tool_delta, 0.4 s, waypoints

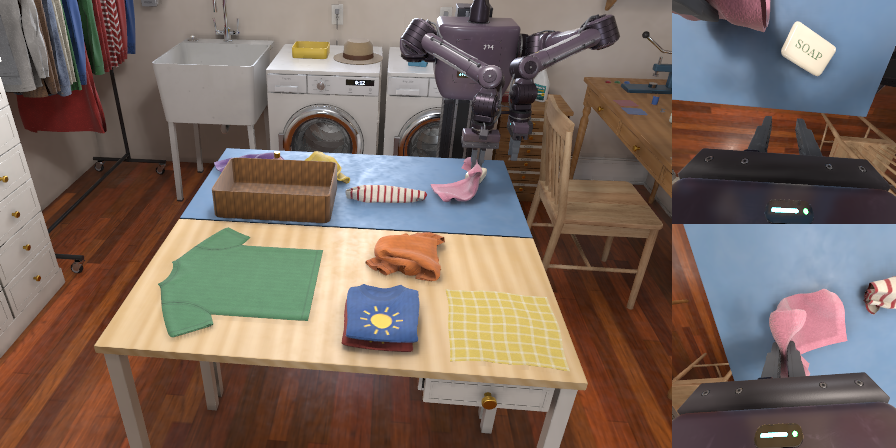R 455 766 1640, 0 100 0, -100 0 9, 9. L 593 757 1720, 0 100 0, 9 0 100, 34. Base. Camera 870, 0 51 86, 100 0 0

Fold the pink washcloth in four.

R499480519500500500497 L501500500499500500500 B500499500
